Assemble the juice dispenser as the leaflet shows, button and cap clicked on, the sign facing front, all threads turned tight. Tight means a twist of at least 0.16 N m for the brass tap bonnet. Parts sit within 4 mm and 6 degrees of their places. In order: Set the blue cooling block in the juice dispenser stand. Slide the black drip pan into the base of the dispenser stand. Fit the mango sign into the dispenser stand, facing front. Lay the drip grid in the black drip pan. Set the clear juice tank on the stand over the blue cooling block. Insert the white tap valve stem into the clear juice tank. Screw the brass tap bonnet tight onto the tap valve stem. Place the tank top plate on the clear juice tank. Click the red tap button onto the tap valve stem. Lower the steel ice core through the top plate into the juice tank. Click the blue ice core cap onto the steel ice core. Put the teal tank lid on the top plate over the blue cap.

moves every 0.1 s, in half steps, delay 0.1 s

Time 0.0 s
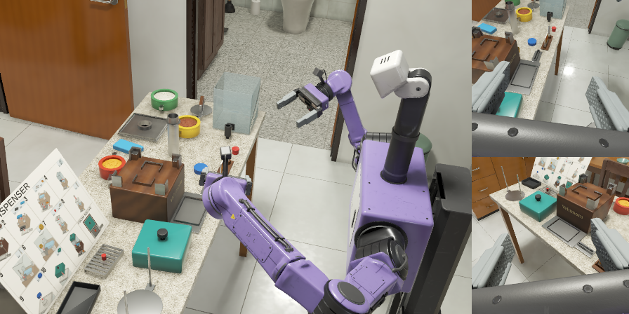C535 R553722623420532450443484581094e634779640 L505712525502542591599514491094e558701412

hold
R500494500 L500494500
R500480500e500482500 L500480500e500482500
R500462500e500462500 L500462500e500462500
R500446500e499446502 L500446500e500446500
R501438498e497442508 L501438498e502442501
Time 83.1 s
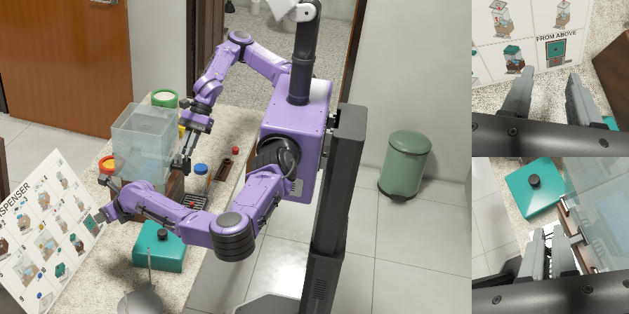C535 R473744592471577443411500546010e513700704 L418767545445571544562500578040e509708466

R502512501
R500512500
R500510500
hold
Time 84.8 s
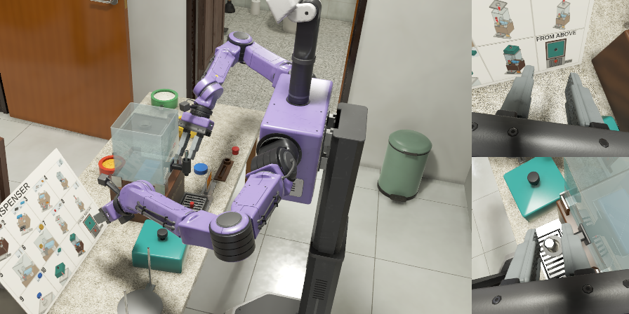C535 R473745592471577443411500546028e513700704 L418767545445571544562500578040e509708466

R534458557500494500500
R537484575500490500500
R536520590500486500500
R518556599
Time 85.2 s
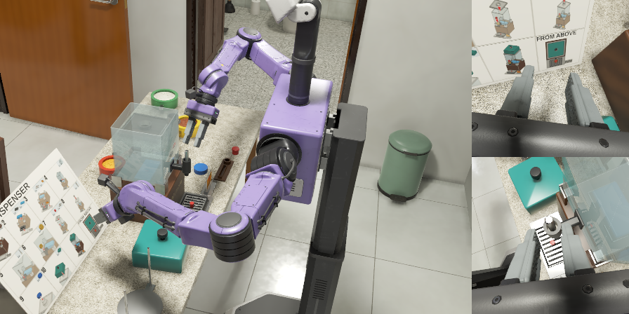C535 R478739601472577442410500543028e523699712 L418767545445571544562499578040e509708466

R499578601500498500500
R479592593500512500532
R468602582500528500500
R464606571501538498500
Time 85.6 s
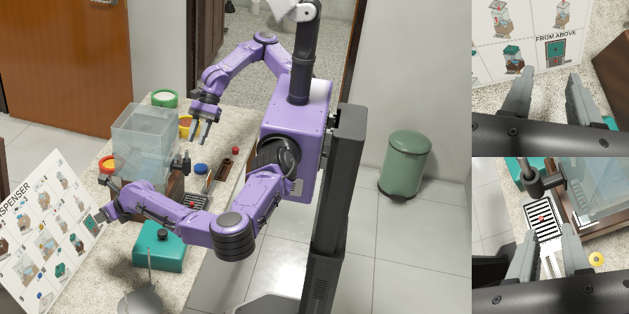C535 R479750619473576441409500542037e539706722 L418766545445571544562500578040e509708466

R467604563501544498500
R473600560503548500500
R479598555502548501500
R483596550502548501500e514542501
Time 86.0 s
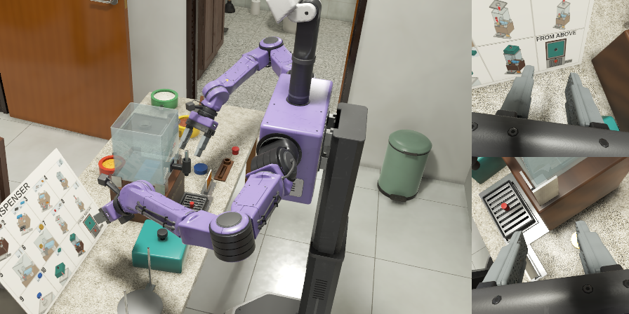C535 R473769631460577450422500563060e546712724 L418767545445571544562500578040e509708466

R484594543500544500500
R479586529500538500500
R474574513500526500500
R477552500
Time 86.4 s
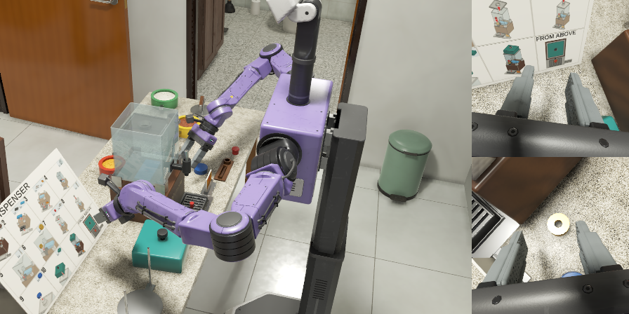C535 R469787639447577464443500582060e545721723 L418766545445571544562500578040e509708466

R485528496
hold
hold
hold
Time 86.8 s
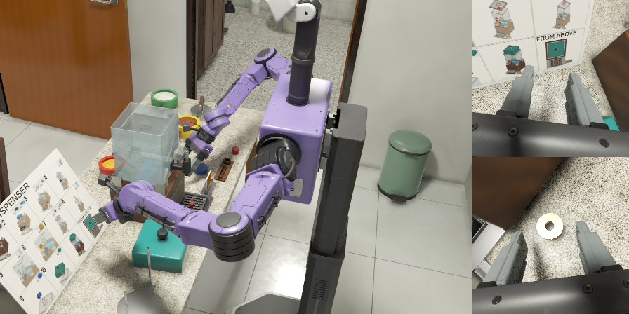C535 R467792639446577466446500584060e543723722 L418767545445571544562500578040e509708466

R500498500
hold
hold
R499498502
hold
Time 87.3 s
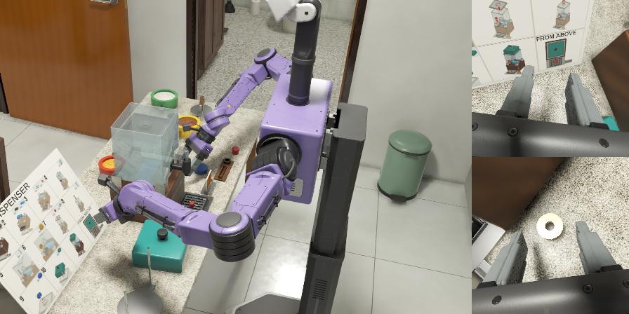C535 R467792639446577466446500584060e543723722 L418767545445571544562500578040e509708466

hold
hold
R493512492
R484526485
R476538479499502502500
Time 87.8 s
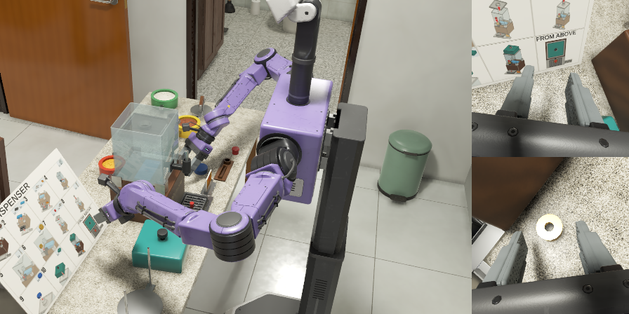C535 R466793638446577466446500584060e543723722 L418766545445571544562500578040e509708466

R473540479
R477534484
R483524489
R492514494
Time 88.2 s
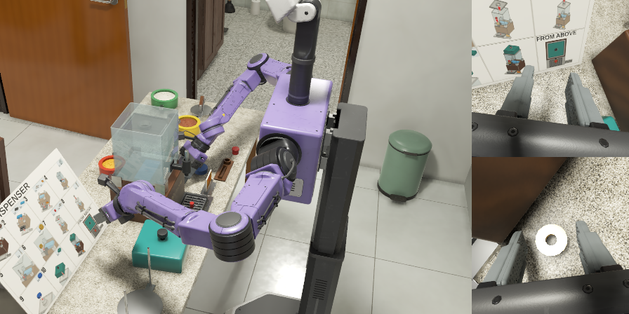C535 R461800635445576466447500585060e536728718 L418767545445571544562500578040e509708466

hold
hold
hold
R500498500500500500460
R500498500500500500460
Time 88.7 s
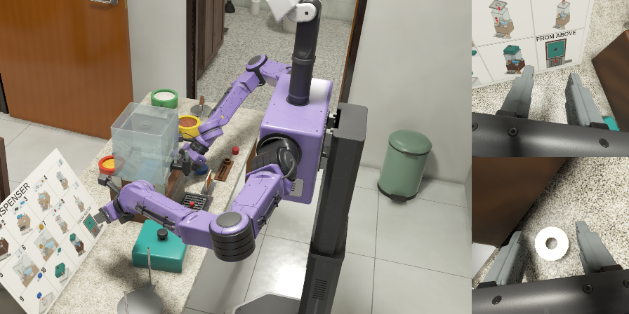C535 R461801634445576466447500585060e535728718 L418767545445571544562500578040e509708466

R500500500500500500460
R500500500500500500490
R500500500500500500490
R500500500500500500490
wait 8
R502478501500498500500
R504452501500496500500
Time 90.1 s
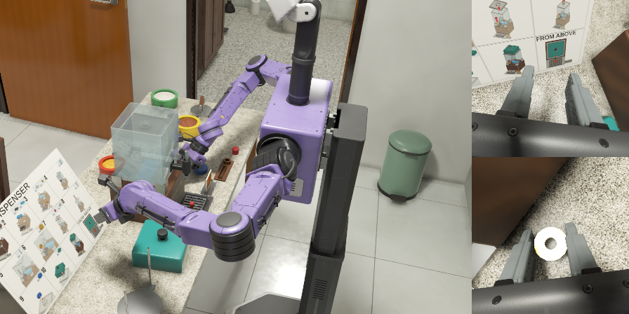C535 R461801634445576466447500585037e535728718 L418767545445571544562500578040e509708466

R513418500500488500500
R525396497500478500500e531446522
R534382489500468500500
R541380481500462500500
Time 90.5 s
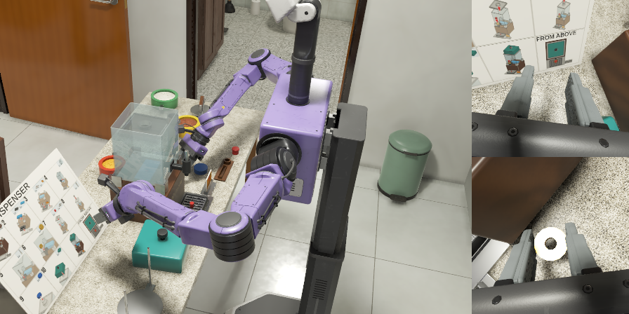C535 R463786634448576461440500580037e540719721 L418767545445571544562500578040e509708466

R541382471500460500500
R541384461500458500500
R539386451500460500500
R539388441500460500500
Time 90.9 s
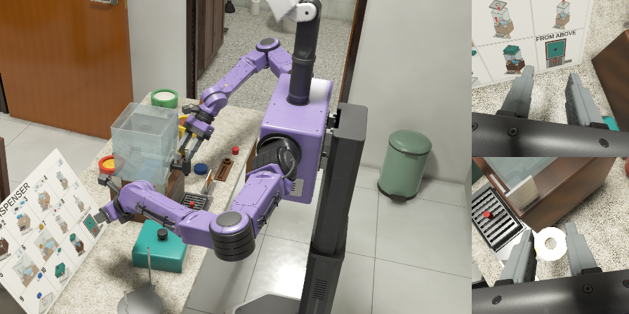C535 R470768630457576452425499566037e543712723 L418767545445571544562500578040e509708466

R540394434498466499500e470466486
R537400427498472499500e458470482
R529408418498480499500e441464471
R520414411500488500500e427456460
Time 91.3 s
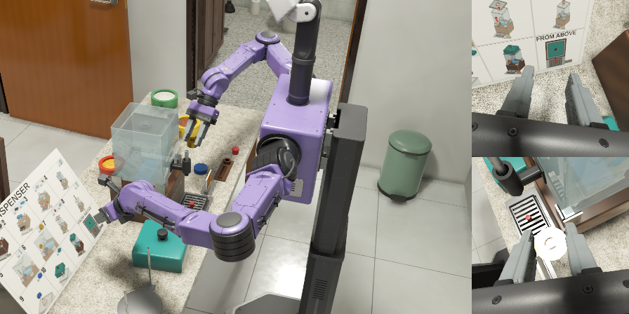C535 R477747618469577443412500548037e536703720 L418766545445571544562500578040e509708466

R502420404
R488428403500500500500
R476446412
R472468426499504502500
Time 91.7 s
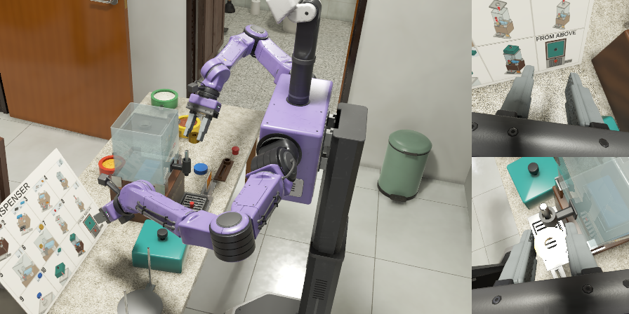C535 R477734601472577443410500545037e521694709 L418767545445571544562500578040e509708466

R476498453
R484522475
R492526491
hold
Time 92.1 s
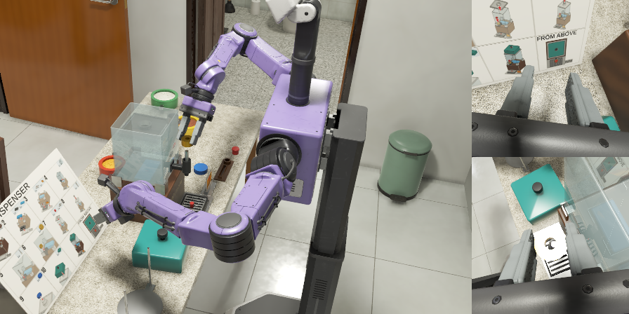C535 R473734593470577443411499546037e515694704 L418767545445571544562500578040e509708466

hold
hold
hold
R502504501
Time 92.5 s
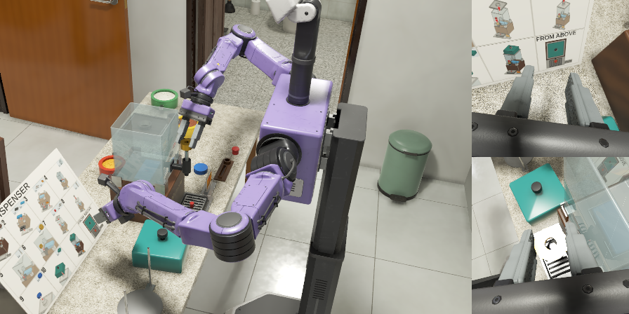C535 R473735592470576443411499546037e515694704 L418767545445571544562500578040e509708466

R500508503498500499500
R499512502
R500512500
R500514500
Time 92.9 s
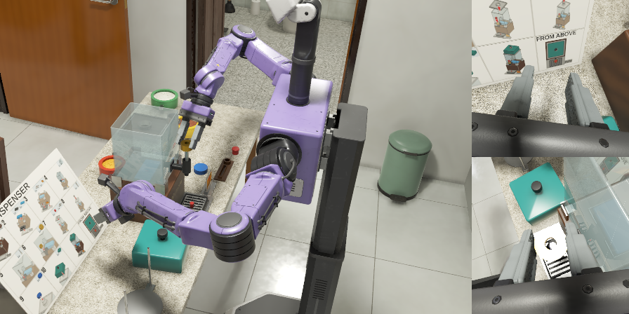C535 R473736593470576442411500546037e515695704 L418767545445571544562500578040e509708466

R501514498
R500512500
R502512501
R502512501
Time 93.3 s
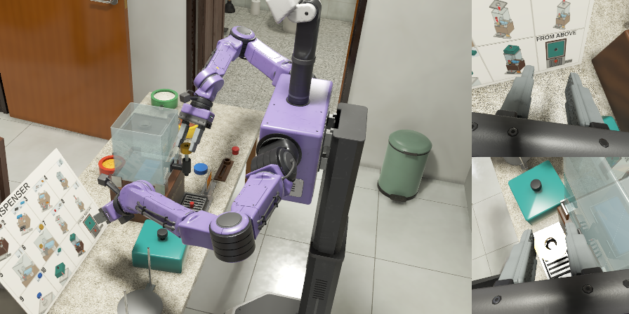C535 R473738592470576442411500546037e514696704 L418767545445571544562500578040e509708466

R502514501
R500512500
R500512500
R500512500
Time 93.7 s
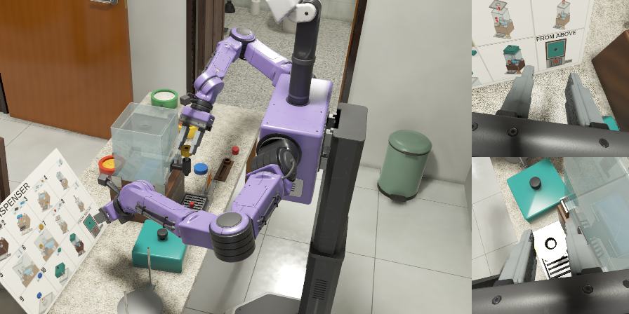C535 R473741593470576442411500546037e514697704 L418767545445571544562500578040e509708466

R500512500
R500512500
R500512500
R502514501
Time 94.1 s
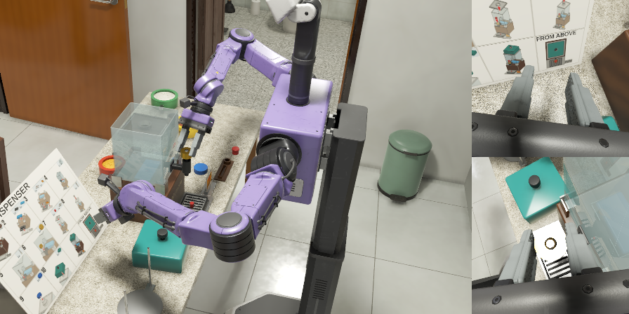C535 R473743592470576442411500546037e514697704 L418767545445571544562500578040e509708466

R502514501
R500512500
R500512500
R500512500
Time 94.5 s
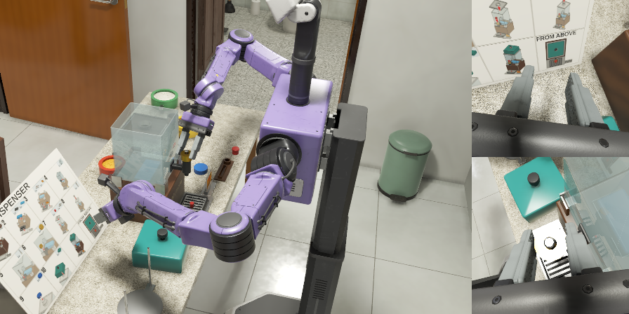C535 R473746592470576442411500546037e514699704 L418767545445571544562500578040e509708466

R500512500
hold
R502504501
hold
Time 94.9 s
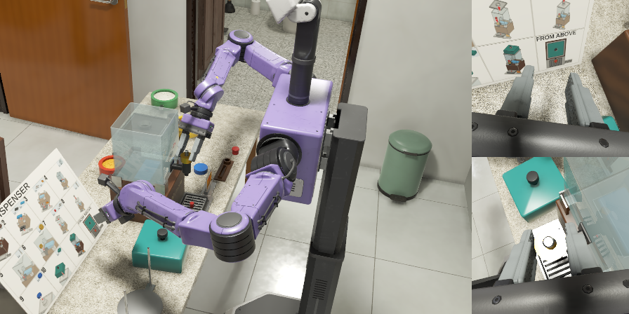C535 R473747592470576442411500546037e513699704 L418766545445571544562500578040e509708466

hold
R500500500
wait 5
R499502502500520500500
R498502503500542500500
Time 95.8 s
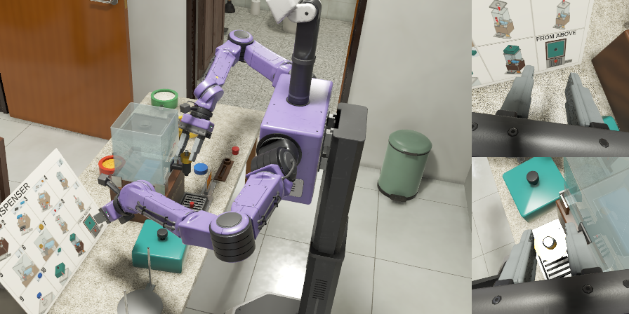C535 R473747592470576443411500546037e513699704 L418766545445571544562500578040e509708466

R496504505501568498500
R496504505500586497500
R495504506500598497500
R497504508498602499500
